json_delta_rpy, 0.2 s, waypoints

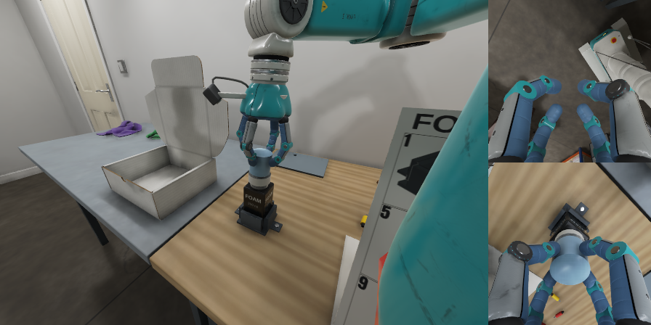R 318 -292 164, 5 3 -100, 13 -99 -3, 36, tips 0 -23 123, 24 0 122, 0 27 123, -27 0 123. L 420 200 258, -1 0 -100, 16 -99 0, 30, tips 0 21 123, 21 0 123, 0 -22 123, -21 0 123. Base. Head -46 26. Camera 140 -66 292, 63 -64 -44, -72 -70 0

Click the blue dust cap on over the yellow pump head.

{"right": {"position": {"x": 0.8, "y": 0.0, "z": -3.3}, "grip": 0.17, "thumb": {"thumb_x": 0.0, "thumb_y": 6.0, "thumb_z": -2.2}, "index": {"index_x": -8.1, "index_y": 0.0, "index_z": -2.6}, "middle": {"middle_x": 0.0, "middle_y": -8.8, "middle_z": -2.5}, "ring": {"ring_x": 8.5, "ring_y": 0.0, "ring_z": -2.3}}, "left": {"position": {"x": 0.1, "y": 0.0, "z": 0.0}, "grip": 0.24, "thumb": {"thumb_x": 0.0, "thumb_y": -0.6, "thumb_z": 0.2}, "index": {"index_x": 0.1, "index_y": 0.0, "index_z": 0.3}, "middle": {"middle_x": 0.0, "middle_y": -0.1, "middle_z": 0.3}, "ring": {"ring_x": -0.1, "ring_y": 0.0, "ring_z": 0.0}}}
